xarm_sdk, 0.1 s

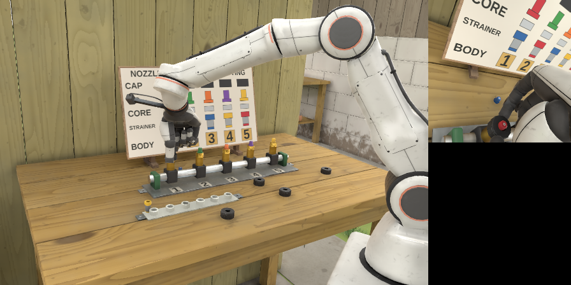R 711 -33 89, 2 -2 -100, 45 -89 2, 16, tips 23 40 154, 25 91 156, 9 64 89, -14 60 80, -31 59 72. Base. Camera 77 825 467, 48 -83 -29, -86 -51 5
arm.set_servo_cartesian([710.6, -33.2, 89.2, 178.8, -0.4, 26.7])
arm.set_gripper_position(98)
arm.move_thumb(22.7, 40.1, 154.1)
arm.move_index(24.6, 90.5, 156.4)
arm.move_middle(9.2, 63.7, 89.5)
arm.move_ring(-14.2, 60.1, 79.7)
arm.move_little(-31.3, 59.4, 72.1)
base.move(0.0, 0.0, 0.0)

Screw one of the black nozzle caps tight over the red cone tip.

arm.set_servo_cartesian([711.2, -31.1, 89.1, 178.3, 0.6, 6.1])
arm.set_gripper_position(4)
arm.move_thumb(25.0, 46.8, 151.7)
arm.move_index(25.9, 82.8, 153.4)
arm.move_middle(9.2, 63.2, 89.6)
arm.move_ring(-14.3, 59.7, 79.8)
arm.move_little(-30.4, 58.7, 72.8)
base.move(0.0, -0.1, 0.0)
